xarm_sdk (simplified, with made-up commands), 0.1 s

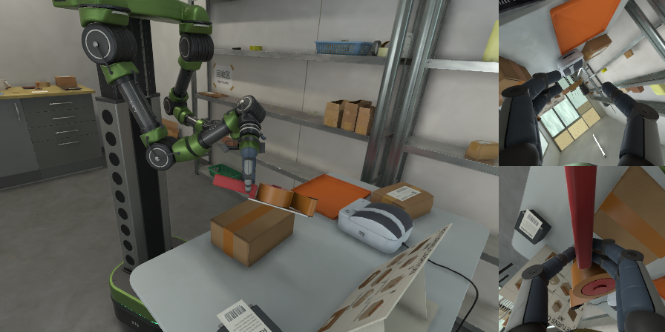R 572 -202 287, 12 -20 -97, -41 88 -23, 15, tips 0 -15 144, 12 18 146, -12 17 147. L 388 268 255, 90 14 -42, 18 75 63, 60, tips 0 39 145, 12 -38 146, -12 -38 147. Base. Camera 900 -872 666, -40 83 -39, 89 45 4
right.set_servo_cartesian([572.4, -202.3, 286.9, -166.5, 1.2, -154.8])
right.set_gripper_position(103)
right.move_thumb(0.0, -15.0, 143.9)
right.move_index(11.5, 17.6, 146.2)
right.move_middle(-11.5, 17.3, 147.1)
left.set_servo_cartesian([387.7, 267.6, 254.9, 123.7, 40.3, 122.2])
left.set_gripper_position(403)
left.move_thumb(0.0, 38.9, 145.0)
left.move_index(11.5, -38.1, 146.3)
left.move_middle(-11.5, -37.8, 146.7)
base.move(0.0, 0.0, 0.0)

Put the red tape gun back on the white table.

right.set_servo_cartesian([570.7, -255.3, 280.9, -164.2, -18.4, -152.7])
right.set_gripper_position(3)
right.move_thumb(0.0, 13.6, 128.2)
right.move_index(11.5, -8.9, 134.2)
right.move_middle(-11.5, -6.8, 135.1)
left.set_servo_cartesian([387.3, 267.7, 255.0, 123.7, 40.4, 122.2])
left.set_gripper_position(402)
left.move_thumb(0.0, 39.1, 145.0)
left.move_index(11.5, -38.8, 146.6)
left.move_middle(-11.5, -37.6, 146.8)
base.move(-0.1, 0.2, 0.0)
